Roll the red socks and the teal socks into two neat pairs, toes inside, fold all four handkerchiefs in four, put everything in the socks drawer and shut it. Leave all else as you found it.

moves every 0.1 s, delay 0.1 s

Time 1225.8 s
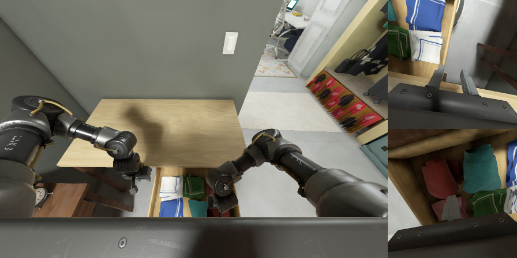C552 R525692278500600505400500500000e568606313 L436672300500600500400500500040e386570315 E500552

R467507524
R467507524
R467507524
R472508519
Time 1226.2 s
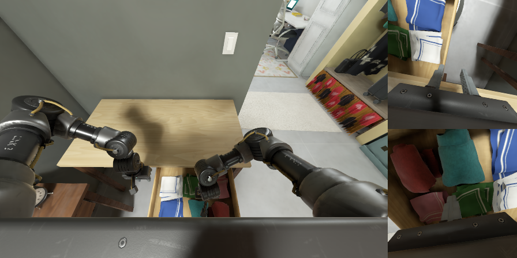C552 R511696288500600506400500500000e559605314 L436672300500600500400500500040e386570315 E500552

R480510512501500501500
R487512506
R489513505
R489513504
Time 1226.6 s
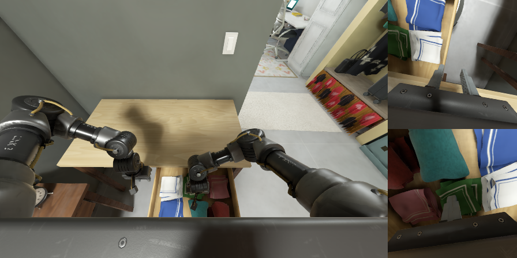C552 R503700293500600507400500500000e554607312 L436672300500600500400500500040e386570315 E500552

R488513504
R490512503
R495510502
R498509500
